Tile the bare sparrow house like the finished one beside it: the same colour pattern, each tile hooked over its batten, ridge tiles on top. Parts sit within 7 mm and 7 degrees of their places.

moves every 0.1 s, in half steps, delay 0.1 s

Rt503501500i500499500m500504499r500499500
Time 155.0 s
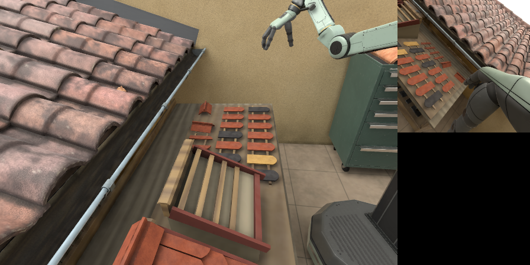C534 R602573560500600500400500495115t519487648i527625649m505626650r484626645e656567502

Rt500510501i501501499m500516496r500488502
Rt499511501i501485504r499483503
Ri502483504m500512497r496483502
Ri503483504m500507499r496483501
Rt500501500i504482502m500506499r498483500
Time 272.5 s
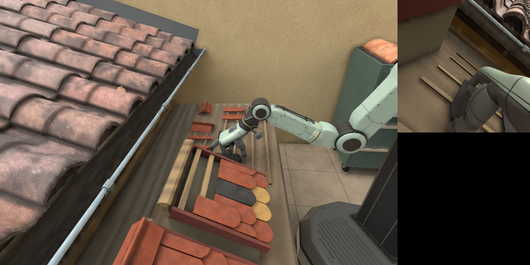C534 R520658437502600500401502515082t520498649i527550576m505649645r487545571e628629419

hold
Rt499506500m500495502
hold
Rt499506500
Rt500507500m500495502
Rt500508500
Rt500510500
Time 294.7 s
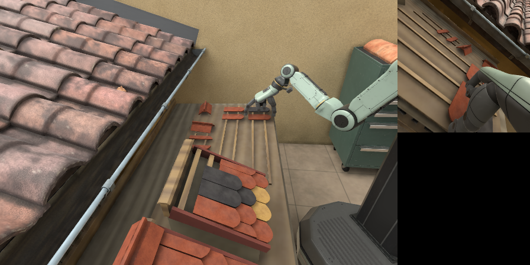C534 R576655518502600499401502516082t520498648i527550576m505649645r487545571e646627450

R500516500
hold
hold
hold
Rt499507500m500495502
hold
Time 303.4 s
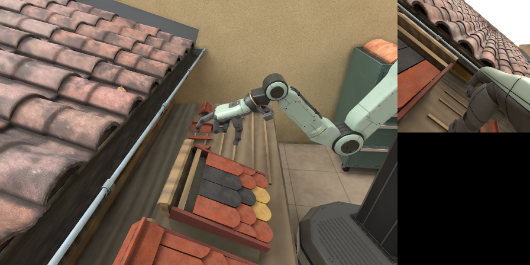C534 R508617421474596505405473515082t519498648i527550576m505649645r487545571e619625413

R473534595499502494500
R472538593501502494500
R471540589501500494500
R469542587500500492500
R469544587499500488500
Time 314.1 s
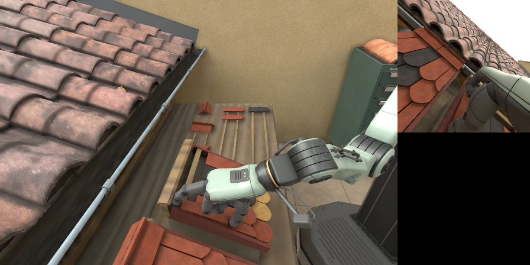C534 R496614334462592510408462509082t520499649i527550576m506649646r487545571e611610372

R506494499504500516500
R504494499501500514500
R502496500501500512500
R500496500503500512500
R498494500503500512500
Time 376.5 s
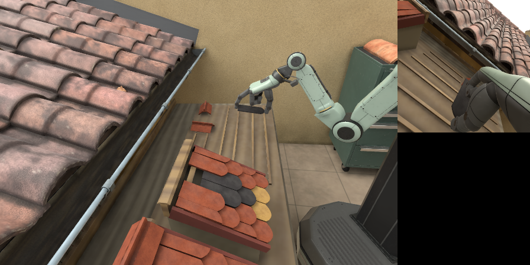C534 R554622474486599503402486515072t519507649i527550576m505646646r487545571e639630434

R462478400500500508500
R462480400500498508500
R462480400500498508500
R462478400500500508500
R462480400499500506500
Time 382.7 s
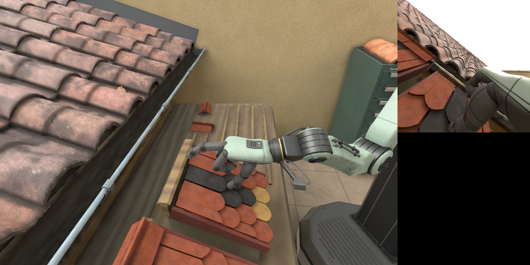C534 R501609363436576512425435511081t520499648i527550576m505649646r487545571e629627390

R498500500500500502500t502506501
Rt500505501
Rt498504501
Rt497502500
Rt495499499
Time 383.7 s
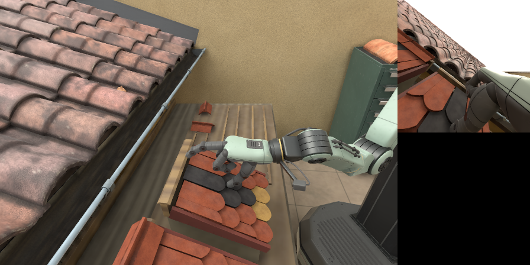C534 R501608363435575512425434511084t516497648i527550576m505649646r487545571e629627390

R524454497t503502501
R502450500t502503501
R481470505
R469494507
R476502503
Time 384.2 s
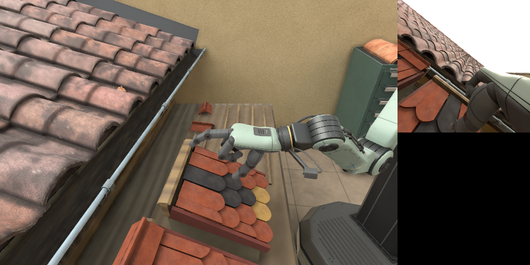C534 R504598362435575512426434511083t520498648i527550576m505649646r487545571e626626388

hold
hold
hold
Ri500500501
Rt500499500i500494514m500491503
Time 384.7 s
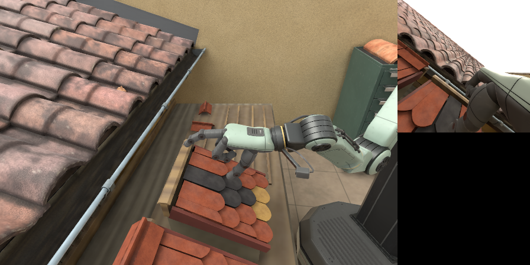C534 R501598363435575512426434511082t520498648i527550577m505649646r487545571e625625388

Rt500496500i500501548m499455503r500500502
Rt500492500i498535570m501415477r500501505
Rt500491499i495574557m502420451r500502507
Rt500493499i492575525m503451448r500503507
hold
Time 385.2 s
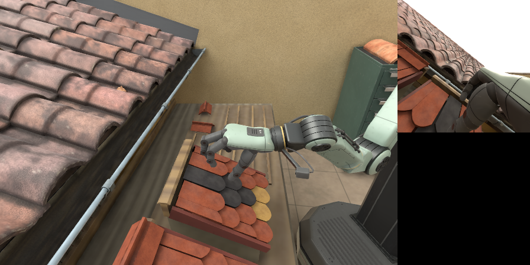C534 R501599363435575512426434511064t520490648i524579648m506567627r487546575e625625388

hold
Ri499504499m500499493
Rm500500494
Rm500500495
R502498501t500502501i500493502
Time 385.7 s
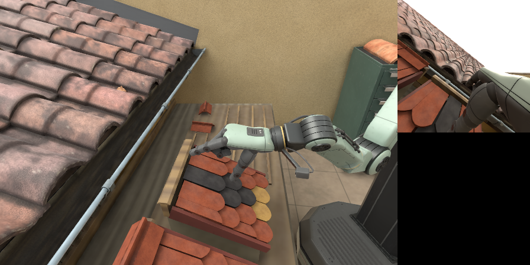C534 R501599363435575512426434511083t519487647i520625648m508553591r487548579e625625388

R520492506498502492500t500505501i500490501
R538488512496502484500t500508501i500490501
R547484516495502477500t500511501i500491500
R549484515496502472500t500510501i500491500
R546486514496502474500t500507499i500490500
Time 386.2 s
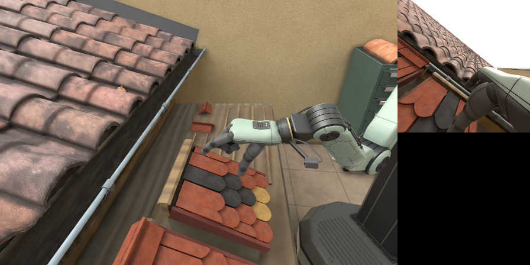C534 R508597365443582510419442513070t520494649i520613650m508553590r487548579e624624387

R540490511497500480500t500505499i500489500
R522492507t500507499i500489500
R507496503499502496500t500510500i500489500
Rt500511500i500489500
R500500500t500511500i500489500
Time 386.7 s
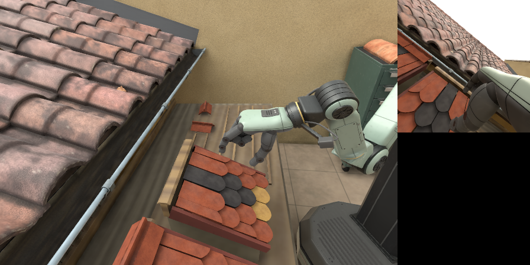C534 R517594367455589509412454515048t520507649i520596650m508553590r487548579e621622386

Rt500511500i500489500
Rt500511500i501489500
Rt500510500i500495500
Rt500510500i501495500
Rt500510500i500496500
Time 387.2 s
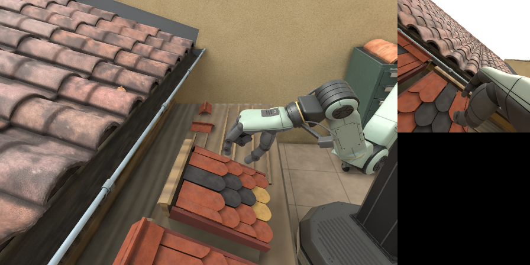C534 R517594367455589509412455516024t519523649i520581650m508553590r487548579e621622386

Rt500500499i500498500
Rt501510498i502487497m500500498r500500499
Rt500501500i500499500m499500500r500500501
Rt500503500m500500501
Rt499501501m500500501r500500501
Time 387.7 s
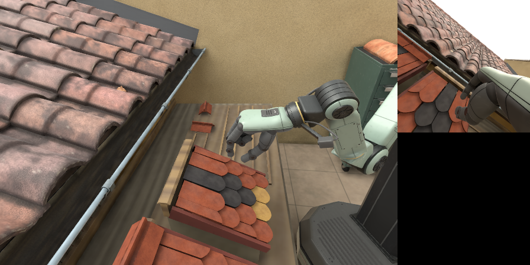C534 R517594367455589509412455516009t520534648i522571649m508553589r487548579e621622386

Rt500509498i501491498m500500499r500500499 B500500498
Rt502522494i504478493m500499496r500500496 B502500492
Rt500500501i500502500m500499500r499500500 B504500483
Rt499494502m500500501r500500501 B505500474
R497502503 B506500466
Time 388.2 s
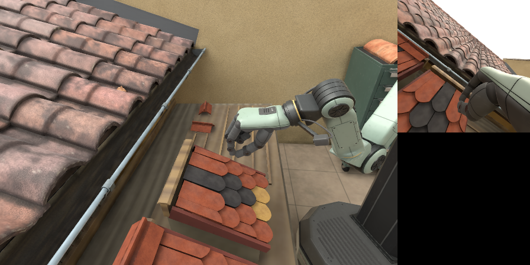C534 R515594371456589510413454518000t521546646i523563647m508552587r487548578e619622388

B508500459
B510500454
R500500502 B511500448
B512499443
B512499439
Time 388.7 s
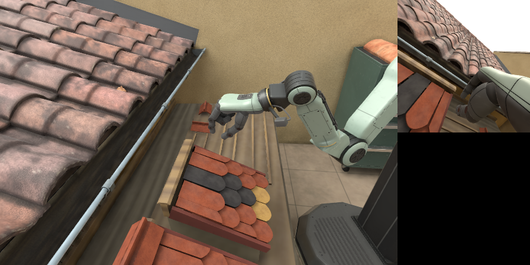C534 R506595399458589517417455532009t519536649i521576650m508552589r487548580e611622399

R500500502 B513499437
R500500502 B513499435
B513499434
B513499435
B513499437
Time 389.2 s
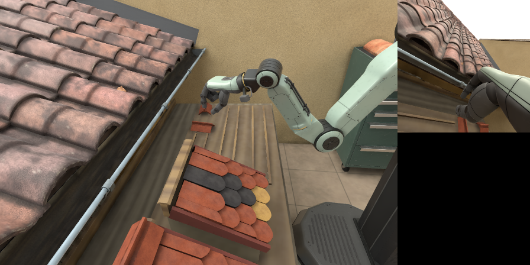C534 R501595444463589527427455551009t519536649i521576650m508552589r487548580e603622418

B512499440
B511499443
B510499448
B509499455
R500498498 B508499461
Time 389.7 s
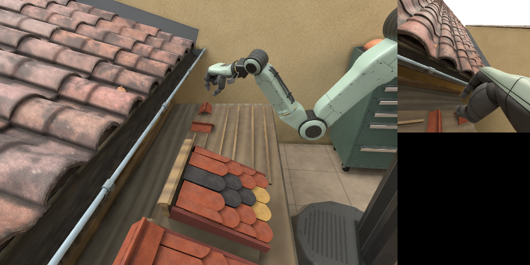C534 R506595485470589534440455566009t519536649i521576650m508552589r487548580e600622437

B507499468
B505500476
R500500498 B503500484
R499500496 B501500492
hold
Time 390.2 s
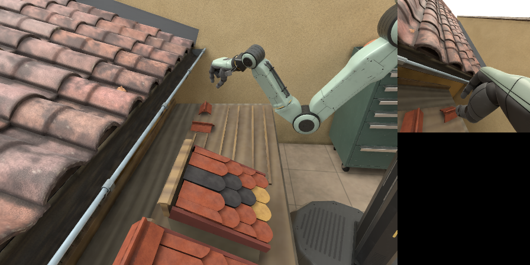C534 R512595505474589537448455572009t519536649i521576650m508552589r487548580e600622446

hold
hold
hold
R493514524501496498500
R485528549501490494500
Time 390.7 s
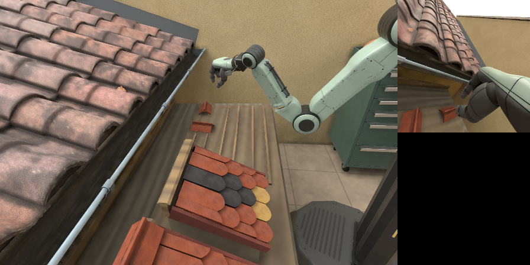C534 R512595505474589537448455572009t519536649i521576650m508552589r487548580e600622446

R478540567501484487500
R475546578503478485500
R475546578502474483500
R476542573504472483500
R476542567504472483500
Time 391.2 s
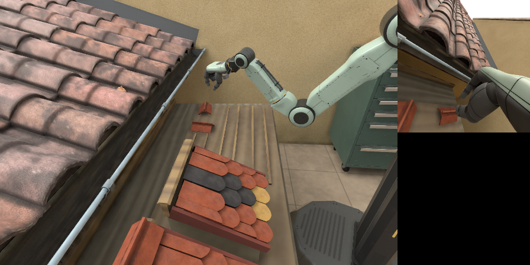C534 R506608526481592534427463558009t519536649i521576650m508552589r487548580e600619458

R478542565504472481500
R479540562504472481500
R481540560504472483500
R481544558504472483500
R480546556504472481500
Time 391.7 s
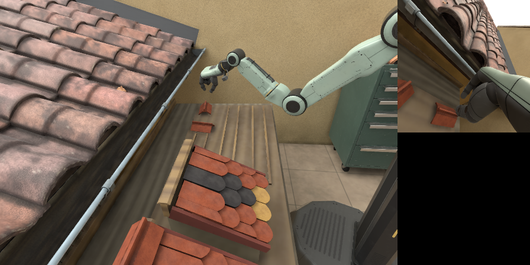C534 R501620543490594533409478536009t519536649i521576650m508552589r487548580e596611471

R479548558504472481500
R481552558502472483500
R483554551503476485500
R486552544504482489500
R486550538504484491500
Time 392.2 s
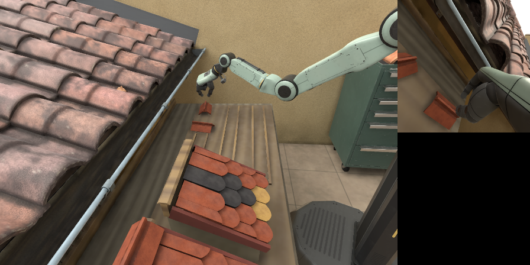C534 R497633556498594533401492515009t519536649i521576650m508552589r487548580e592601481

R490552529502486491500
R494548518501490494500
R497530507
hold
hold
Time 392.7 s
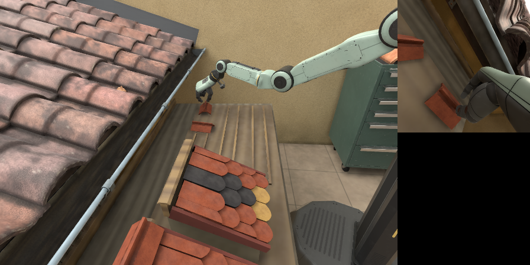C534 R495644562500594534400498506009t519536649i521576650m508552589r487548580e589592487

hold
hold
hold
R498502500
hold
hold
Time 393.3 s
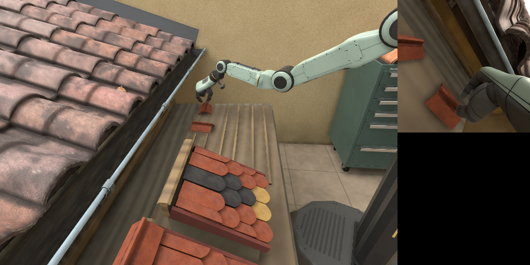C534 R495644562500594534400498506009t519536649i521576650m508552589r487548580e589592487

R498498500
hold
hold
R502514500
R502530500502498500500
R500536500
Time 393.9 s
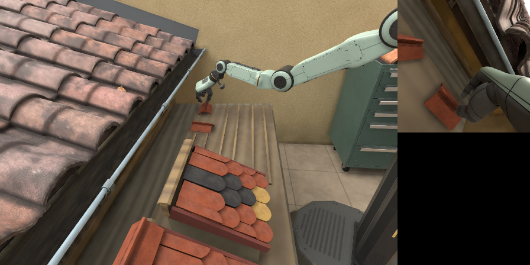C534 R495645562500594534400498506009t519536649i521576650m508552589r487548580e589592487

R500530500
R500516500
hold
R500500500
hold
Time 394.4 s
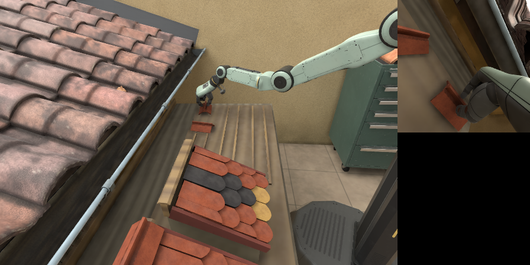C534 R495651562500594535400498506009t519536649i521576650m508552589r487548580e589592487

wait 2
Rt500504500i499498500
Rt500505500i500497500
Rt500505500i500496500
Rt500504500i500496500
Rt500504500i500496500
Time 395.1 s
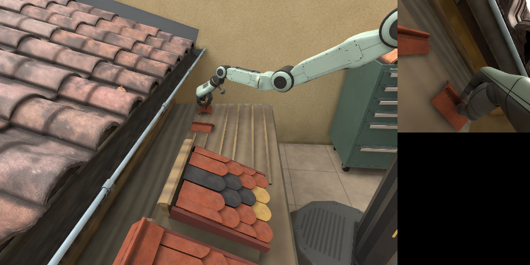C534 R495651562500594535400498506003t519541649i521573650m508552589r487548580e589592487

Rt500504500i500496500
Rt500499500i500496500
Ri500498500
Rt501505499i501496499m500500499r500500499
Rt501511497i501492497m500500496r500500497
Rt501515496i502489496r500500496
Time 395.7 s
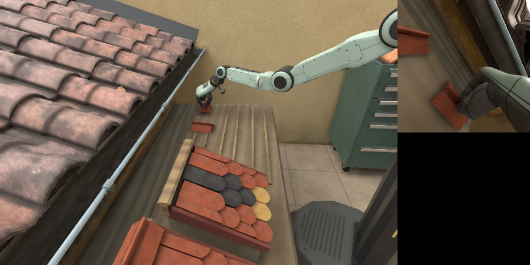C534 R495651562500594535400498506000t519542649i522569650m508553589r487548579e589592487

Rt501513496m500500496
Rt501513496i502488496m500500496r500500496
Rm500500496
Rm500500496r500500497
Rm500500496r500501497
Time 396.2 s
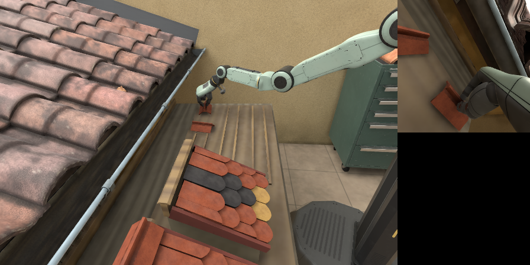C534 R495651562500594535400497506000t519544649i522568650m508553583r487548574e589592487

hold
Rm500500497r500501497
Rm500500497r500501497
R500498500
R500492500m500501498r500501498
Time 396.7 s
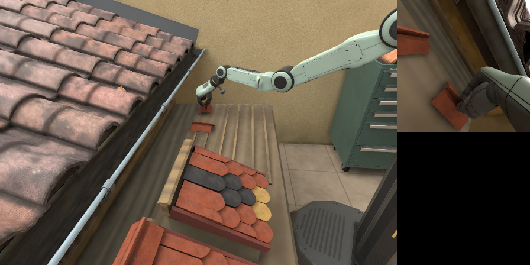C534 R495651562500594535400497506000t519544649i522569650m508553577r487550569e589592487

R500484500
R500474500
R500468500
R500462500
R500468500
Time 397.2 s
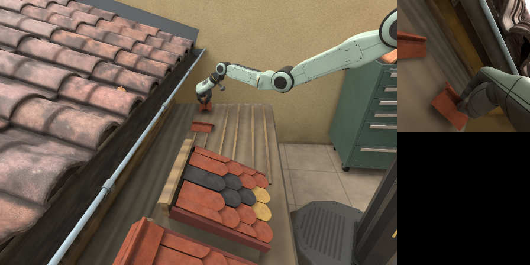C534 R495646562500594535400498505000t519544649i522568650m508554576r487551568e589592486

R500484500
hold
hold
R499476480
R498454455
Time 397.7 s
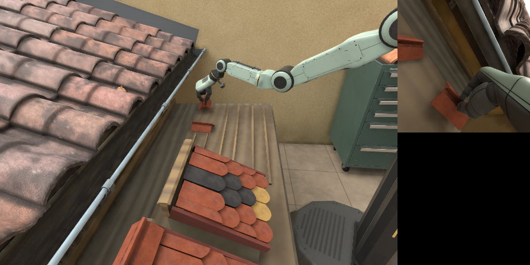C534 R495642561500594535400498506000t519544649i522568650m508554576r487551568e589592487

R496446429
R494448413500502500500
R492450405
R492452403500502500500
R492456401498502500500
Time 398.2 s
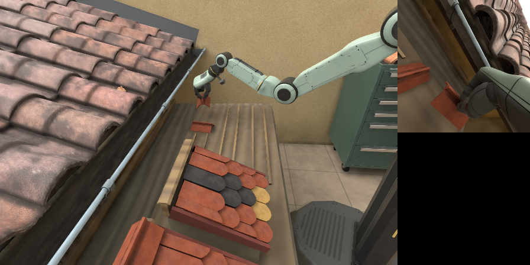C534 R493628540499594535400497506000t519544649i522568650m508554576r487551568e589602476

R492456401498502500500
R492458401
R491460399500504498500
R491462399
R491462397498502500500
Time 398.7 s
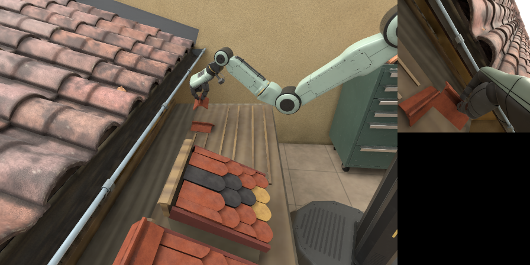C534 R490617514499594535400496509000t519544649i522568650m508554576r487551568e587607463

R493464397498502500500
R493464397500502500500
R491464397500502500500
R491466397500502500500
R491468399500502500500
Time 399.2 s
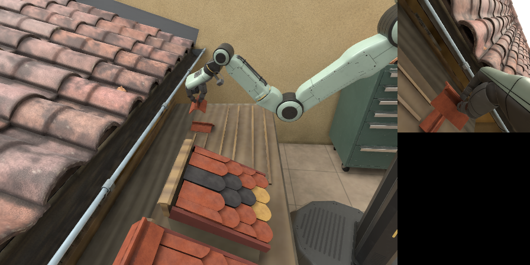C534 R487607486499594535401495511000t519544648i522568650m508554576r487551568e582608450

R491468399498504500500
R491468399
R491470397500502500500
R489472398t503513496r499501500
R491472397500502500500
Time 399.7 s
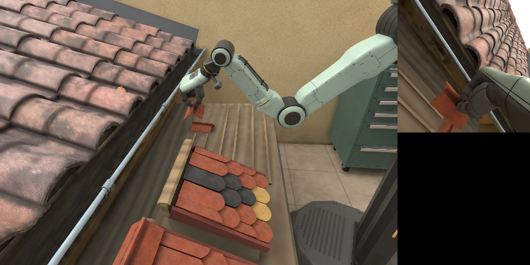C534 R484599458499594535401495513000t519544648i522568650m508554576r487551568e577606436

R491472397
R491474397
R491476397498502500500
R491474397
R491476397500502502500
